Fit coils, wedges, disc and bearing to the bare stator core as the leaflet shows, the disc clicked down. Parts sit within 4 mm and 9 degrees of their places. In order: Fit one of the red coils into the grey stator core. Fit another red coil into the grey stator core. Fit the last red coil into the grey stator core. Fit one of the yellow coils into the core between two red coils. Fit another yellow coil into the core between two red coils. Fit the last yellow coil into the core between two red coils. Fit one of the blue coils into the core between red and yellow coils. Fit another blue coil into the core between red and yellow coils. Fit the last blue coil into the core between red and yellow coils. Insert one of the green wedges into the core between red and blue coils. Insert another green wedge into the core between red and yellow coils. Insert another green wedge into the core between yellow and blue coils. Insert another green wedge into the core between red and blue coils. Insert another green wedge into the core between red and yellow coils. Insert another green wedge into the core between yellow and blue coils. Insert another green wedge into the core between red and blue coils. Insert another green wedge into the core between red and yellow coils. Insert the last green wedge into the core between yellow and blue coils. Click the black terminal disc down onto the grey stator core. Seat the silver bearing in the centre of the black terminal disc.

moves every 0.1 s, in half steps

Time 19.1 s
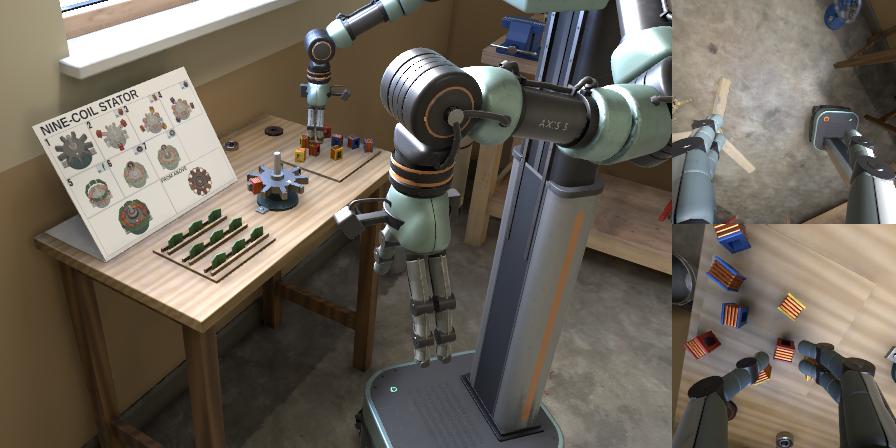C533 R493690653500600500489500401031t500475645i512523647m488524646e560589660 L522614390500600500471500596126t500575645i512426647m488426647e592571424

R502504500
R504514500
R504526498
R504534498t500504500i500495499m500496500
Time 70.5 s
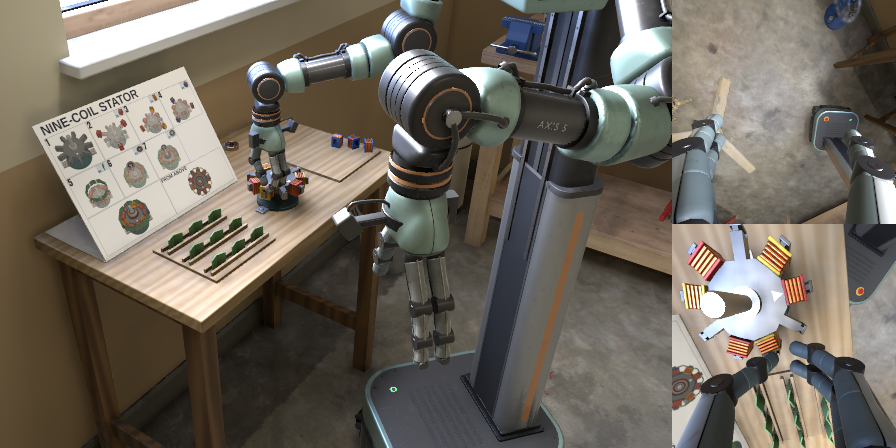C533 R467686578500600500573500431011t500486645i512514646m488514646e545608602 L521614390500600500471500596126t500575645i512426647m488426647e592571424

R630488554500498500500i500510500m500510500
R612496581
R580500601500498500500
R557502615500496500500i500502500
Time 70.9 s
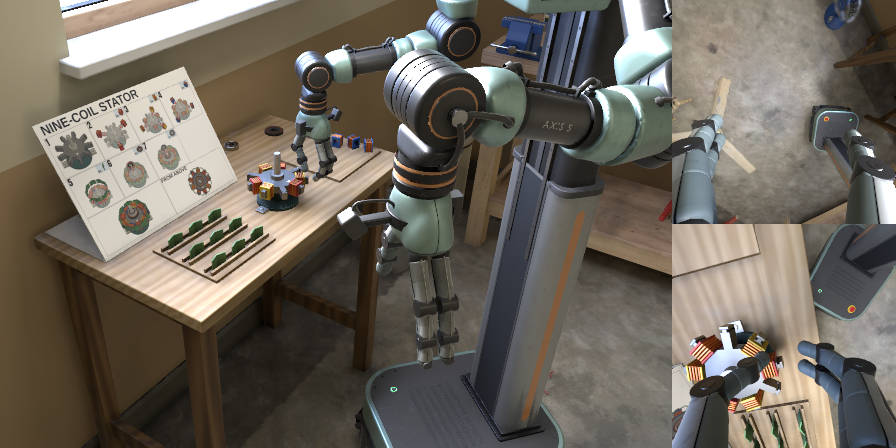C533 R493683593500600501573501432031t500475646i512523646m488523646e567609616 L522614390500600500471500596126t500575645i512426647m488426647e592571424

R543502620
R534500623
R526498630498498500500
R516498632498496500500
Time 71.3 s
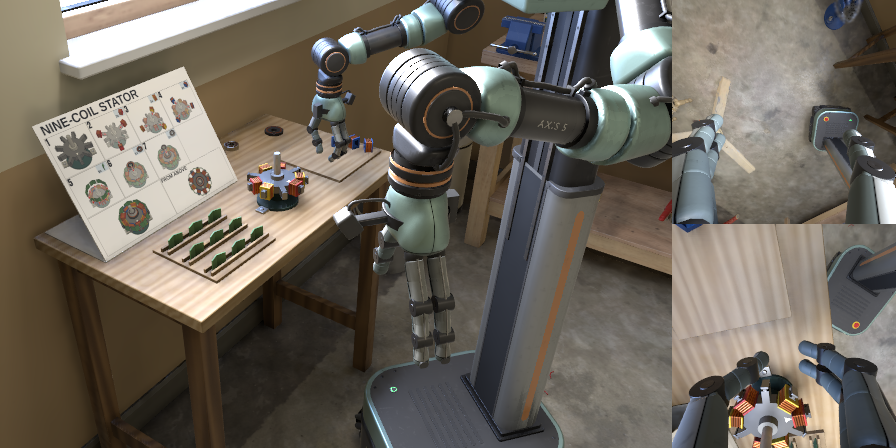C533 R500684619500600500575500434032t500475646i512524646m488524646e571600643 L522614390500600500471500596126t500575645i512426647m488426647e592571424

R509498635
R507502637
R507506635500498500500
R512514623
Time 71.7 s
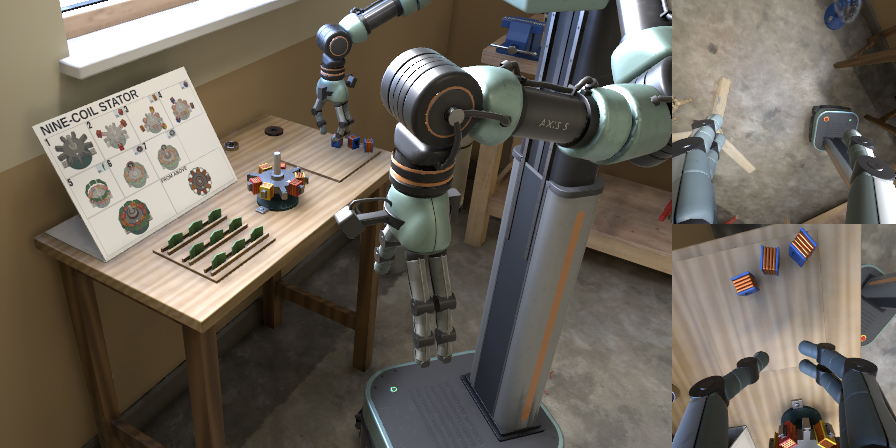C533 R502684646500600500576500435032t500475646i512524646m488524646e566584665 L522614390500600500471500596126t500575645i512426647m488426647e592571424

R519528612500498500500
R520530580500498500500
R512522547
R506510521
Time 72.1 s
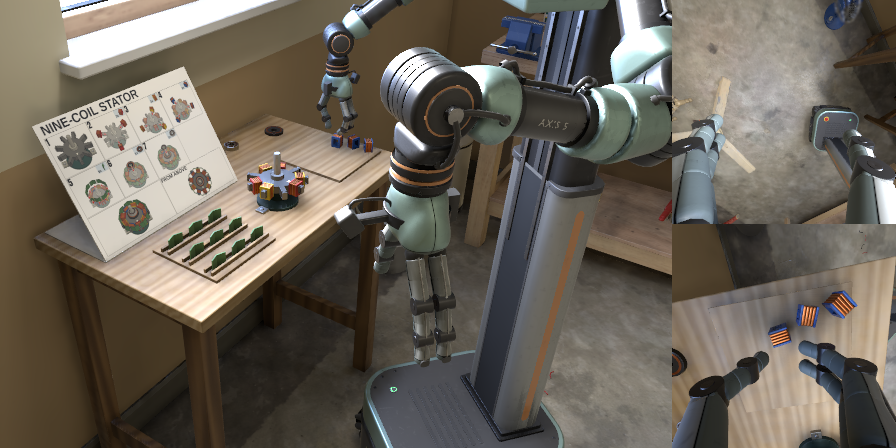C533 R505690664501600500577499436032t500475646i512524646m488524646e564579669 L522614390500600500471500596126t500575645i512426647m488426647e592571424

hold
hold
hold
hold
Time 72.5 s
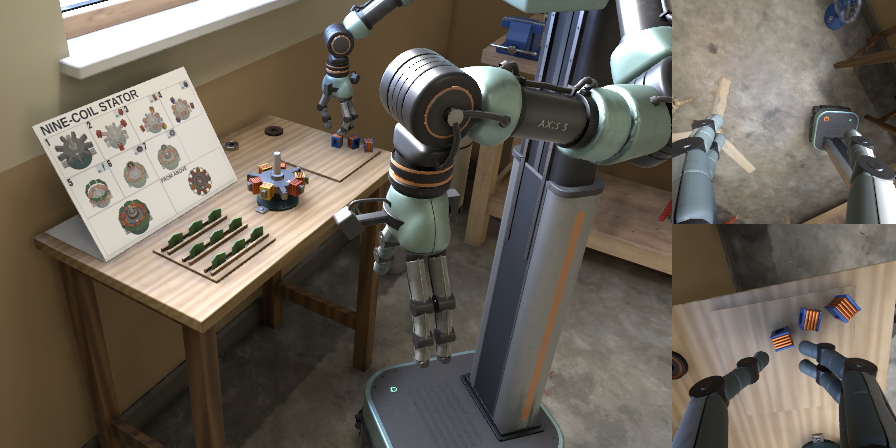C533 R505690665500600500577500436032t500475646i512524646m488524646e564579669 L522614390500600500471500596126t500575645i512426647m488426647e592571424

hold
R502506500
R502514500
R502526502
R502534504500502502500t500505499i500496500m500496500
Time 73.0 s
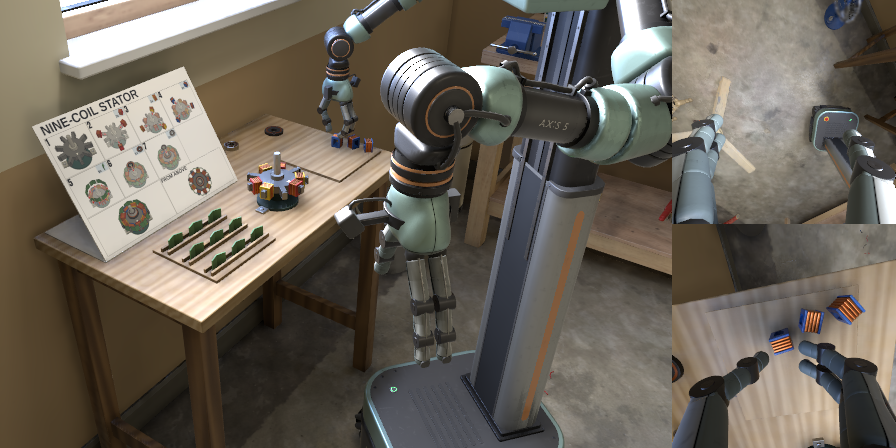C533 R505693665501600500577500436032t500475646i512524646m488524646e564582667 L522614390500600500471500596126t500575645i512426647m488426647e592571424

R502528502t500506499i500490500m500490500
R502514500i500496500m500494500
Rt500505500i500495500m500495500
Rt500501500i500499500m500500499
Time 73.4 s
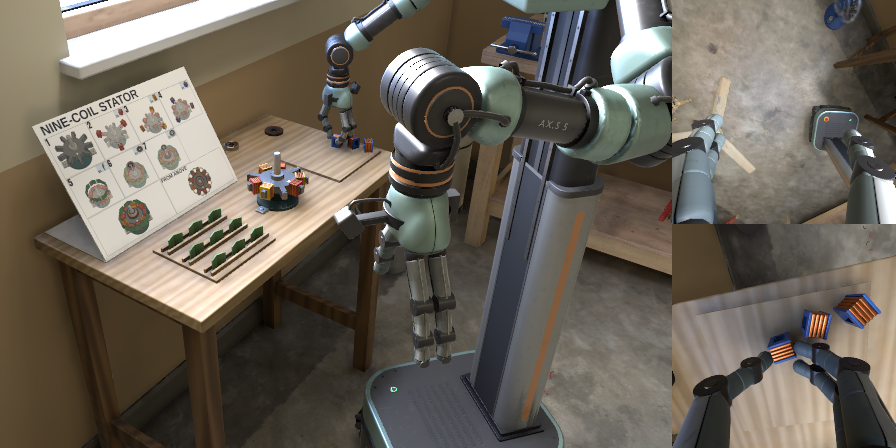C533 R505697665500600500576500435021t500480645i512519647m488517646e564585664 L522614390500600500471500596126t500575645i512426647m488426647e592571424

R502500502t500504499i500496499m500498499
R500498500t500507497i500493497m500496498
R494490496500504500500t500508497i500492497m500495499
R483480485500512500500t500508497i500491497m500495499
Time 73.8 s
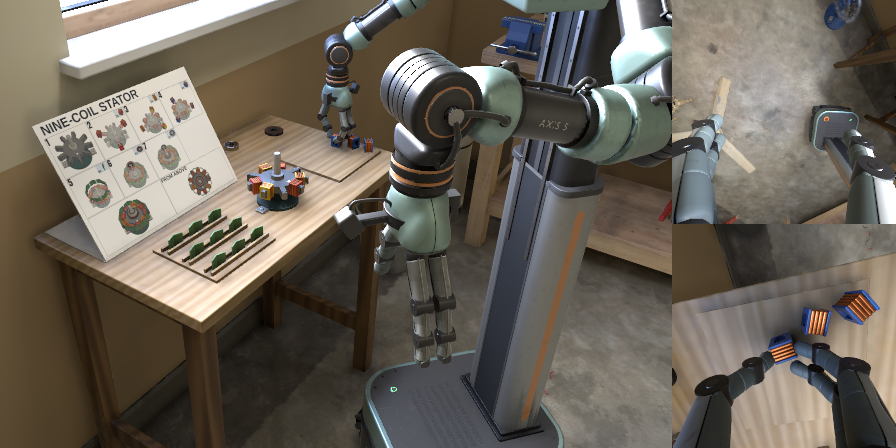C533 R504696664500600500575500434017t500482645i512519646m488513645e564585664 L522614390500600500471500596126t500575645i512426647m488426647e592571424

R457466462500528498500t500507498
R431458440500542498500
R408468424500554498500i500490497
R398486418500560498500m500499500
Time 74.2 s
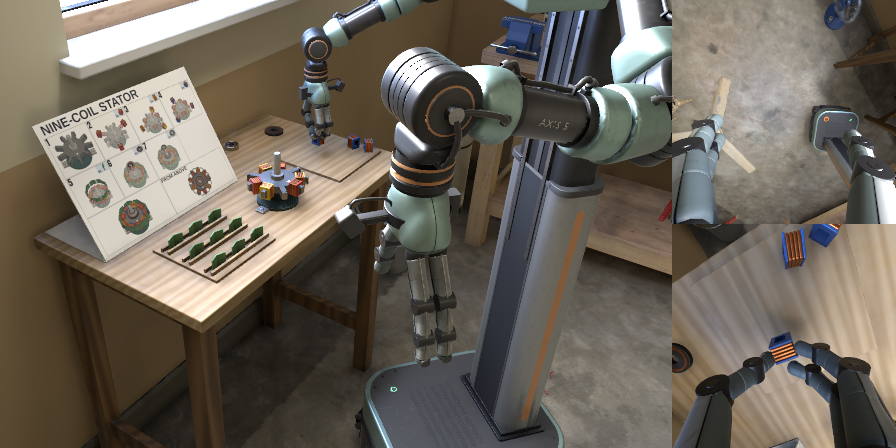C533 R489690652501600500551499414016t500482645i512519647m488511644e558589660 L522614390500600500471500596126t500575645i512426647m488426647e592571424

R398496416500562498500
R395498413498564498500
R402498416498562498500
R405498412498562500500
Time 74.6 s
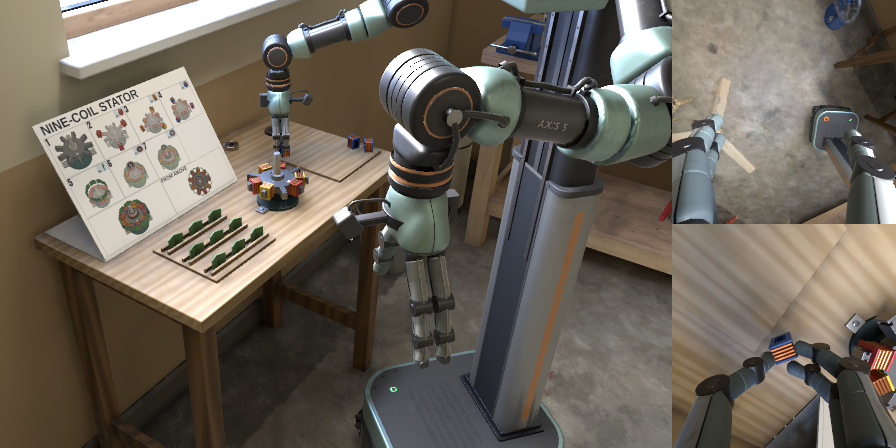C533 R470690636503600498513498401015t500482645i512519647m488510644e541599642 L522614390500600500471500596126t500575645i512426647m488426647e592571424

R407498406500562500500
R409498403498564500500
R422498399498562500500
R440498401498556500500
